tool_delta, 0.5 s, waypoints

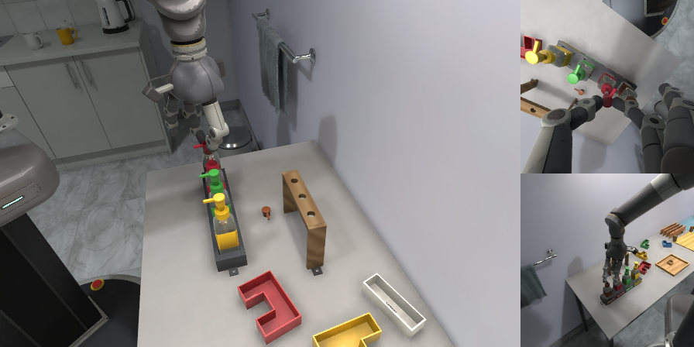R -139 374 586, -1 100 0, -65 -1 76, 13, tips 0 -19 175, 30 95 176, 0 18 177, -30 94 176. Base. Camera 578, -4 63 78, 100 7 0

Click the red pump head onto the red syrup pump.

R501500522500500500487t500525487i500500500m500459477r500500500 B500500500
